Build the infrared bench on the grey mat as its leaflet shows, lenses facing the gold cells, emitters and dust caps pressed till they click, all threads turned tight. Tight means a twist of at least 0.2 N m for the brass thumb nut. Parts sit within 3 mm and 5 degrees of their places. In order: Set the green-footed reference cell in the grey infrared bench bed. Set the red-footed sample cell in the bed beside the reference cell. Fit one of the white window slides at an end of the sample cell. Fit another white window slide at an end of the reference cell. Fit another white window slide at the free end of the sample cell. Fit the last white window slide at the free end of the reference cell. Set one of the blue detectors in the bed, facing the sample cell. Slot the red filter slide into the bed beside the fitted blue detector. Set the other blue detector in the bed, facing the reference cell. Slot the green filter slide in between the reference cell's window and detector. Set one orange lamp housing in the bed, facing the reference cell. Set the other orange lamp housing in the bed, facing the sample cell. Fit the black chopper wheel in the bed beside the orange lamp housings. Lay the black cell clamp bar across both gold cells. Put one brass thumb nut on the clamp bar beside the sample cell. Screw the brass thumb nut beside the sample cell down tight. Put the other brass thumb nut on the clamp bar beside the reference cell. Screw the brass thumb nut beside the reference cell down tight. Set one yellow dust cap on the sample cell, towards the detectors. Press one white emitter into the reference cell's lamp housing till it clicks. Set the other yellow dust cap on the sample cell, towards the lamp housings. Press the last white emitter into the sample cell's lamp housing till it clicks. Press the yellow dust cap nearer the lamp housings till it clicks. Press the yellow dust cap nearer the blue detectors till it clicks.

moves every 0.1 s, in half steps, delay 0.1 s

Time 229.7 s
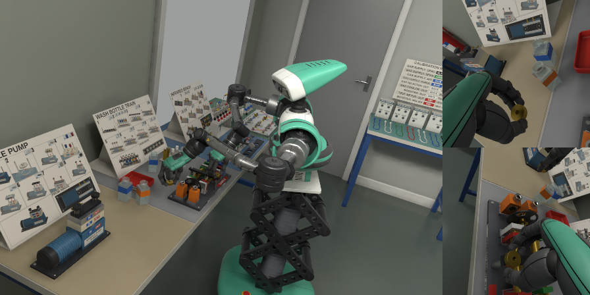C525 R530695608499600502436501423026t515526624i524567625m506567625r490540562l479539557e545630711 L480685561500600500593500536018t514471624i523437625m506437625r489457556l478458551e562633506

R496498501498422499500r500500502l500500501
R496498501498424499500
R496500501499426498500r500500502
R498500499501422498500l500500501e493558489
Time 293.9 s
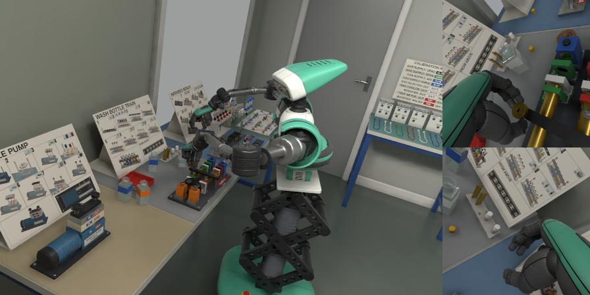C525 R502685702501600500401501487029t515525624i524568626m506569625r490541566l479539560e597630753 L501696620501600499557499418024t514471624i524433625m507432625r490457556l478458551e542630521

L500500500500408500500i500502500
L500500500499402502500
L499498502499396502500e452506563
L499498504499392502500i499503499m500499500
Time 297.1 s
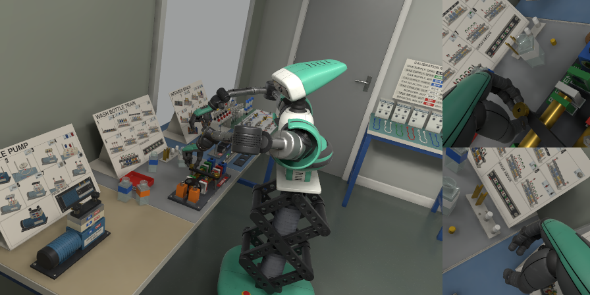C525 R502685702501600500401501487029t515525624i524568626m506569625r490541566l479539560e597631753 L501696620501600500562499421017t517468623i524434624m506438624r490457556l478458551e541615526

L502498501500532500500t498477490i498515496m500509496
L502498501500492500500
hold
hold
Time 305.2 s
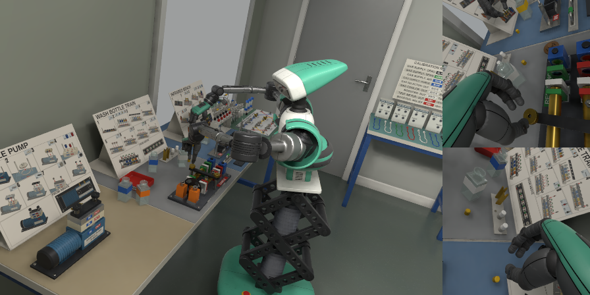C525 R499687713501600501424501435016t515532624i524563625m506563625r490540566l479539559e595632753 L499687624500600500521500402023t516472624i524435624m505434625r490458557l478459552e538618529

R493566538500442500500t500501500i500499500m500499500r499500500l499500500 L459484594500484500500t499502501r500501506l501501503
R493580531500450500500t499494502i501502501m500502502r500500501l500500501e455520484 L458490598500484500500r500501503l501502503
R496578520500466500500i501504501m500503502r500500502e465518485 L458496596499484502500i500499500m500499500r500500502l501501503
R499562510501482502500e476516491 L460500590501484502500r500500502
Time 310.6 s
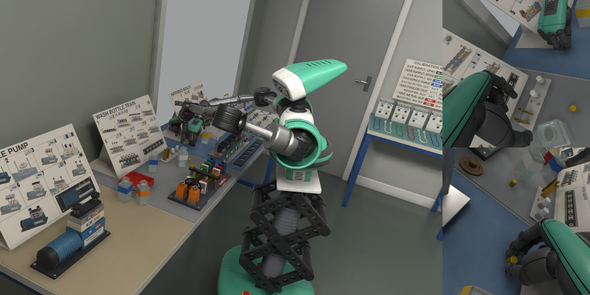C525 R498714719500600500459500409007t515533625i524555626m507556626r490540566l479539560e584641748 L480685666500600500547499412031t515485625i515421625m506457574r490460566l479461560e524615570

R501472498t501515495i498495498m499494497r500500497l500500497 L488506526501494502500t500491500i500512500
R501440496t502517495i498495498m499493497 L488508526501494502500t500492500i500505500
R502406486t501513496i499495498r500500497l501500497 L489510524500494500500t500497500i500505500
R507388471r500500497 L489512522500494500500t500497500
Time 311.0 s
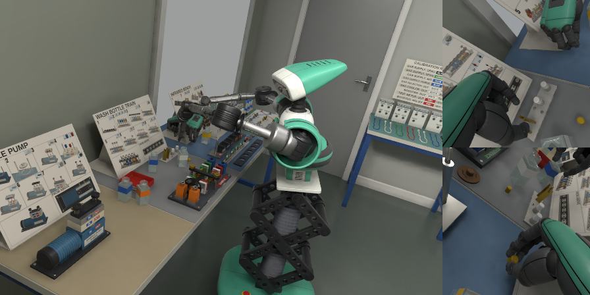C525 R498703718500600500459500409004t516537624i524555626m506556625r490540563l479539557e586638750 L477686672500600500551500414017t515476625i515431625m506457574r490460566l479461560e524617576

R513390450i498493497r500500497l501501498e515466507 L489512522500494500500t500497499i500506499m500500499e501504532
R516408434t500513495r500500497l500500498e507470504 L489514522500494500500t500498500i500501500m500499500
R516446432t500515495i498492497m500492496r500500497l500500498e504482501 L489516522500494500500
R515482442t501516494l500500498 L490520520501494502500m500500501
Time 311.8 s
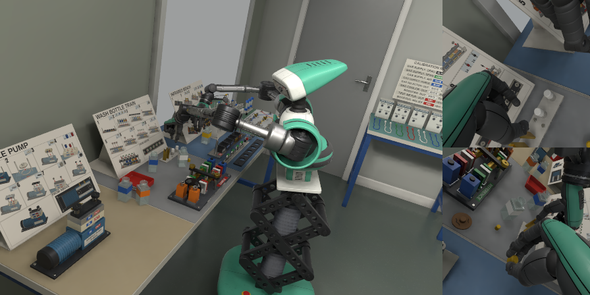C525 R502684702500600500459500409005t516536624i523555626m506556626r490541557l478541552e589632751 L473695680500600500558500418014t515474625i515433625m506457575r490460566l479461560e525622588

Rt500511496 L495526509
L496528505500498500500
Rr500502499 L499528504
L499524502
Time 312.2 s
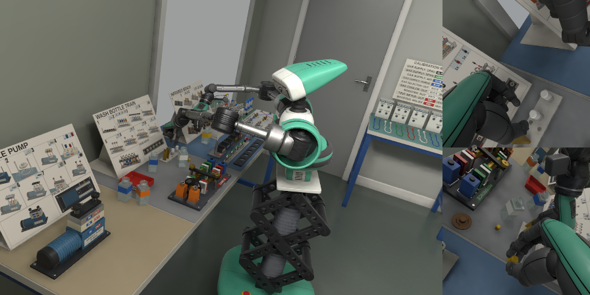C525 R502684702500600500459500409005t515536624i523555626m506556626r490542556l478541551e588632751 L472700681500600500559500419014t515474625i515433625m506457575r490460566l479461560e525626590

L500514500
L500504500
hold
hold
L507510504e499514498
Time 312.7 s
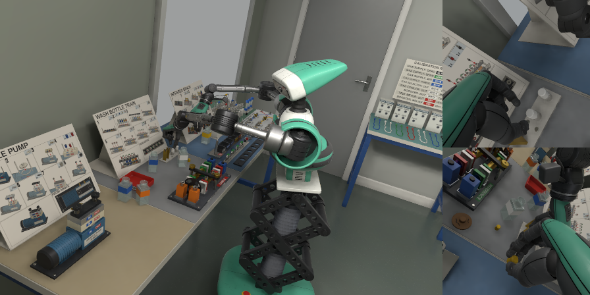C525 R502684702500600500459500409005t515536624i523555626m506556626r490543556l478541551e588632751 L472702681500600500559500419014t515474625i515433625m506457575r490460566l479461560e525628591

L514522508e499524498
L511532505502498501500
L504530501
L502522501
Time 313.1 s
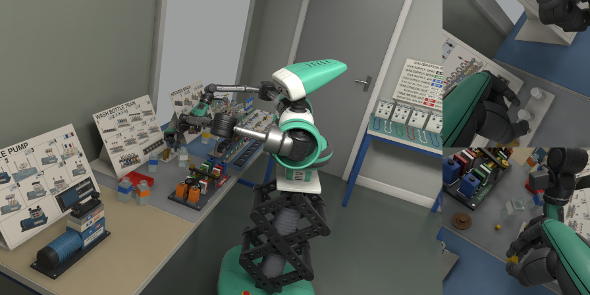C525 R502684702500600500459500409005t515536624i523555626m506556626r490543556l478541551e588632751 L474708682500600501559501419014t515474625i515433625m506457575r490460566l479461560e525632591

hold
Rt499511497i499495498m499494497 Le501508498
hold
hold
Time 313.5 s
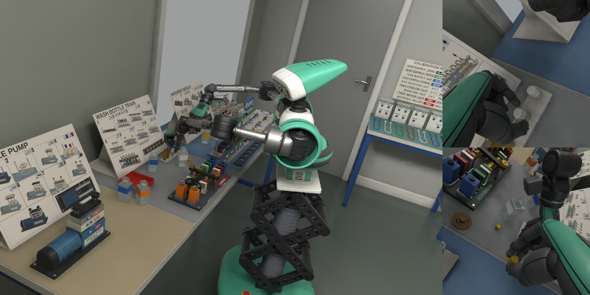C525 R502684702500600500459500409005t515536624i523555625m506556626r490543556l478541551e588632751 L474709683500600501559501419014t515474625i515433625m506457575r490460566l479461560e525634591

L499500498t500496500i500503500
Lt500494500i500505500
Lt500494500i500505500
Lt500495500i500506500
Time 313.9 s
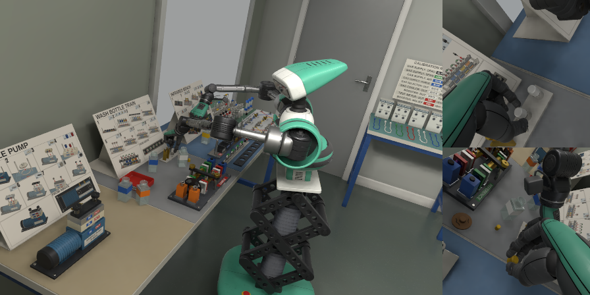C525 R502684702500600500459500409005t515536624i523555625m505556625r490543556l478541551e588632751 L474709682500600501559501419006t515469625i516437626m506457575r490460566l479461560e525634590

L501498498t500495500i500506500
Lt501495498i501505498m500500499
Lt501489496i502511496m500500497r500500497l500500498
L500496500t501486494i502515494l501500497
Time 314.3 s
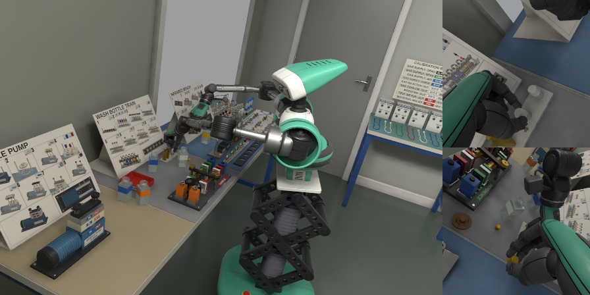C525 R502684702500600500459500409005t515536624i523555625m505556625r490543556l478541551e588632751 L474709682500600501559501419003t515466624i516440625m506456573r490460565l479461559e525634590

L500472500t501485494i502515494m500500497r500500497
L502444499t501485495i503517494m500500497r500500497l501499497
L503418497i503516494m500500497r500500497
L503406489t502484495m500500497r500500497l500500498e499444477
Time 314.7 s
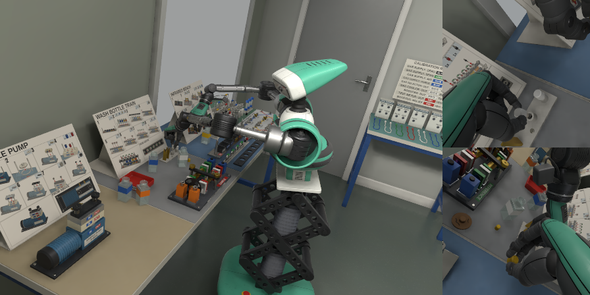C525 R502684702500600500459500409005t515536624i523555625m505556625r490543556l478541551e588632751 L474696682499600501559501420002t515466624i516440625m507456569r490460561l479460555e524628588

L507410462m500500497r500500497l500500498
L513426431
L519444403m500500497r500499498l500499498
L523458388
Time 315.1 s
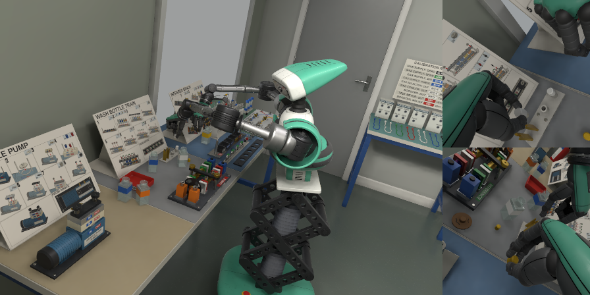C525 R502684702500600500459500409005t515536624i523555625m505556625r490543556l478541551e588632751 L476683669499600501559501420002t515466624i516440625m507456566r491460558l479460553e524617573

L523470382m500500497r499499498l500499498e518468384
L523478382e530474388
L524486380
L526490378m500499499r500498499l500499500
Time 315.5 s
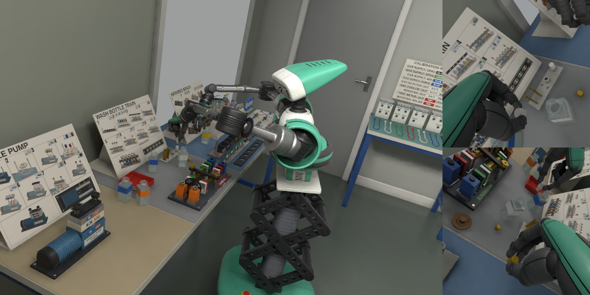C525 R502684702500600500459500409005t515536624i523555625m505556625r490543556l478541551e588632751 L481678645499600501559502420002t515466624i516440625m507456563r490459556l478459551e529612548

Rt498511496 L524494378e549510392
L524500378e558512396
L524502378e564518405
L524508378e572530407
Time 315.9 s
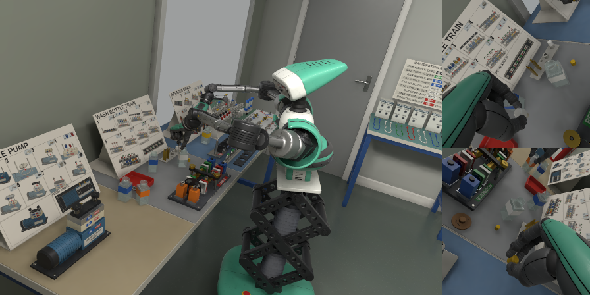C525 R502684702500600500459500409005t514536624i523555625m505556626r490543556l478541551e588632751 L486677619499600501559502420003t515466624i516440625m507455563r490457556l478458551e541614526

L524514378e578536415
L522516379
Rt501512497i499494498m500493497 L523526384
Rt501512496m500492496 L521534396
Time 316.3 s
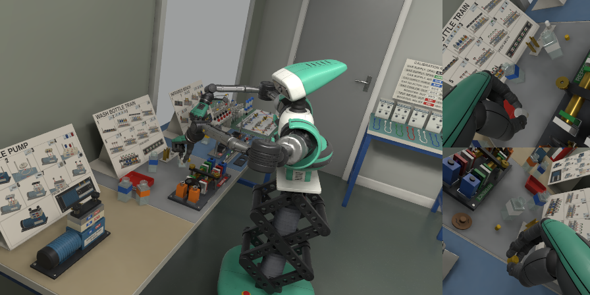C525 R502684702500600500459500409005t514536624i524555625m506556626r490543556l478541551e588632751 L491680594499600501559502420003t515466624i516440625m507455563r490457556l478458551e558623509

Rt501513496 L514542427
L508542461
L503528484
Rt500514495i498494497
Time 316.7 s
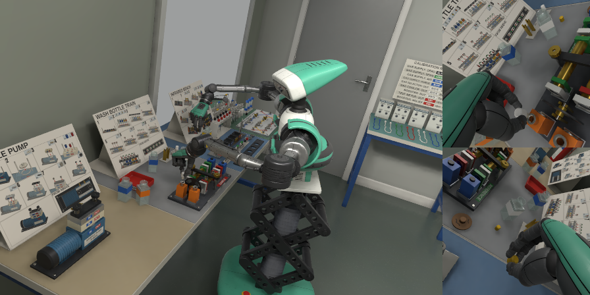C525 R502684702500600500459500409004t514536624i524554625m506556625r490543556l478541551e588632751 L493688584499600501559501419003t515466624i516440625m507455563r490457556l478458551e566628505

hold
L500498500
hold
L502502501
L504506501499500498500
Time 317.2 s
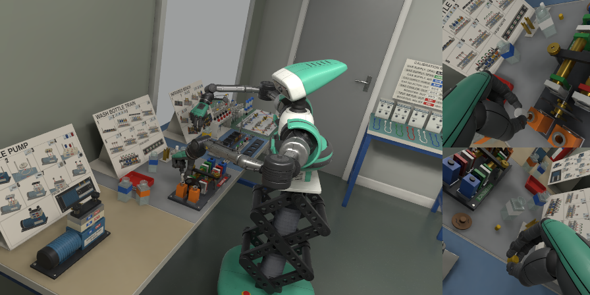C525 R502684702500600500459500409004t514536624i523555625m506556625r490543556l478541551e588632751 L493688583499600501559501420003t515466624i516440625m507455563r490457556l478458551e566628505

L502510499
L501510498
L500510500
L502510501
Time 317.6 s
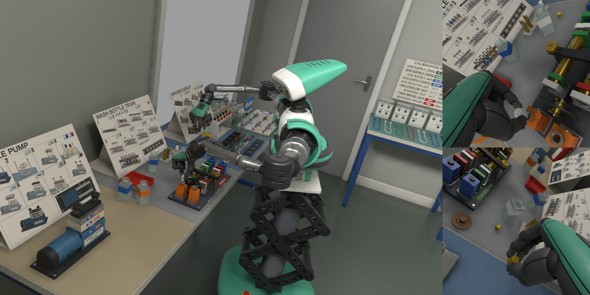C525 R502684702500600500459500409004t514536624i523555625m506556625r490543556l478541551e588632751 L493690583501600500559500419003t515466624i516440625m507455563r490457556l478458551e565629505

L502512501
L500512500
L500512500t503484495
L500510500
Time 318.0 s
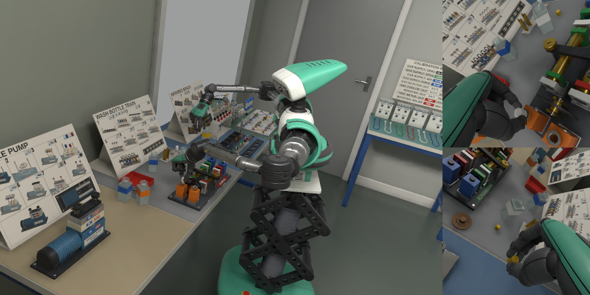C525 R502684702500600500459500409004t514536624i523555625m506556625r490543556l478541551e588632751 L493692583501600500559500419003t515466624i516440625m507455563r490457556l478458551e565629505

hold
hold
L500500500
hold
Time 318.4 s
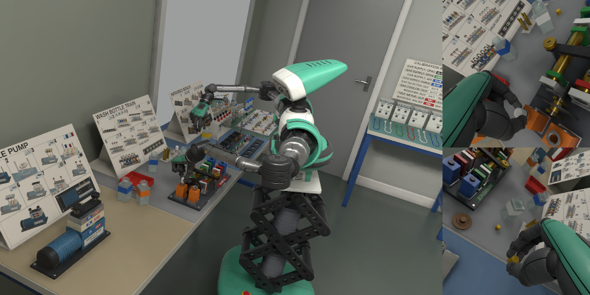C525 R502684702500600500459500409004t514536624i523555625m506556625r490543556l478541551e588632751 L493692584500600500559500419003t516466624i516441625m507455563r490457556l478458551e565629505

hold
hold
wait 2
Lt503477491i503522491
Lt505468485i506531485
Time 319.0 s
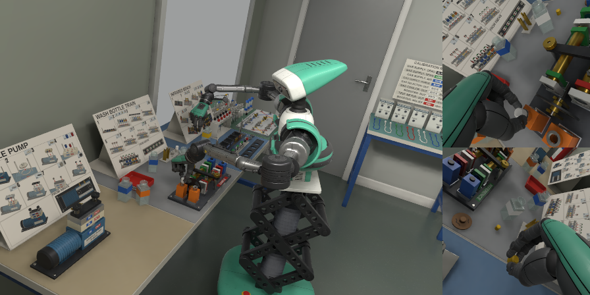C525 R502684702500600500459500409004t514536624i523555625m506556625r490543556l478541551e588632751 L493692584500600500559500419003t516466624i516441625m507455563r490457556l478458551e565629505

L501502498t505467484i507531484
L501506498
L501510498
L500514500
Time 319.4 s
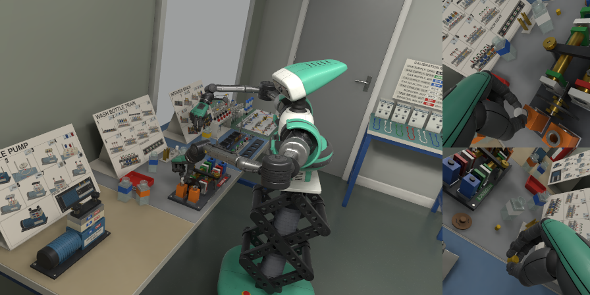C525 R502684702500600500459500409004t514536624i523555625m506556625r490543556l478541551e588632751 L493693584500600500559500419001t516465624i516441625m507455563r490457556l478458551e565629505

L500518500
L501522498
L501524498
Lt503468484i506531483
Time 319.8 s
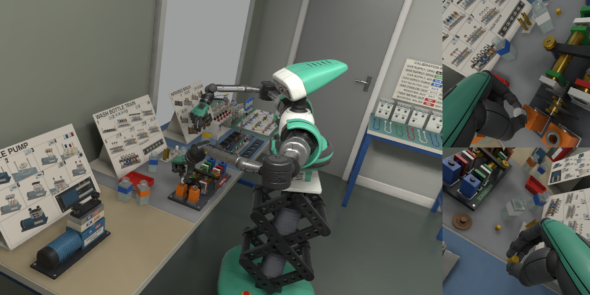C525 R503684702500600500459500409004t514536624i523555625m506556625r490543556l478541551e588632751 L493693584499600500559501420001t516465624i516441625m507455563r490457556l478458551e565629505

hold
hold
hold
R504496474500514500500 L501512498t502479492i503520492
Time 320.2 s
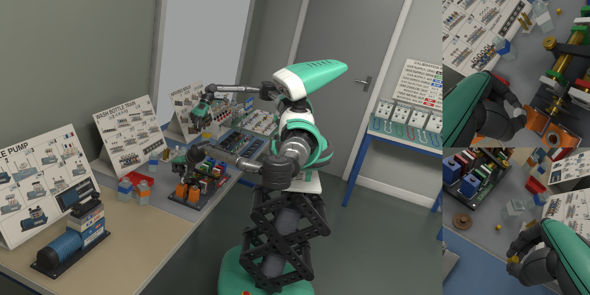C525 R503684702500600500459500409004t514536624i523555625m506556625r490543556l478541551e588632751 L493693584499600500559501420002t516465623i517442625m507455563r490457556l478458551e565629505

R512492445500530500500 L501502498t500496499i500504499
R521492417500546500500t501514495m500491496 L501500498t500501500i500499500
R529494398500554500500t501515495i499493498 Lt500501500i500499500
R532496388500558500500m500491495 Lt500501500i500499500
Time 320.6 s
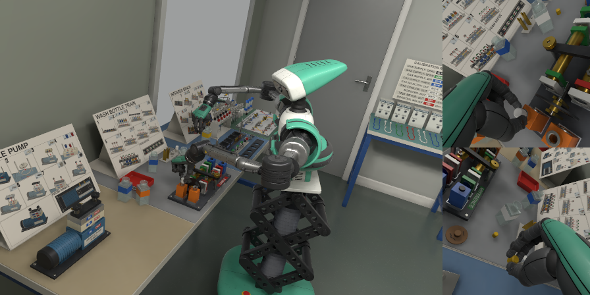C525 R506683689501600501438501421004t514536624i523555625m506556625r490543556l478541551e591631751 L493693584501600500559500419005t516467624i516439625m507455563r490457556l478458551e565629505

R531496390499558502500e466482488 Lt500502500i500499500
R530500392498558501500e444478477 L500484500t500506500i500496500m500501503r500502502l500501502
R530502392498560499500e416482460 L499464502i500494500m500500504r500501504
R532504388498562499500 L490460520i499495500m500502505r500503505l501502505
